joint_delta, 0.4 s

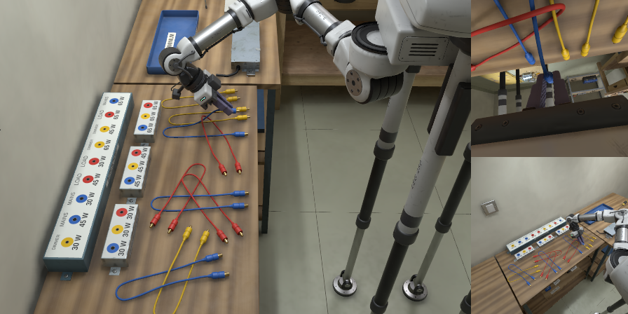R joints 64 102 -113 97 -64 105 -159, 589 -188 896, -66 -6 -75, 10 -99 -1, 13. Torso joints 662. Base. Camera 516 976 1804, 3 -73 -69, -100 -4 -1

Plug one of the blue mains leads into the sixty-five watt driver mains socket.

R573557652551473386488487
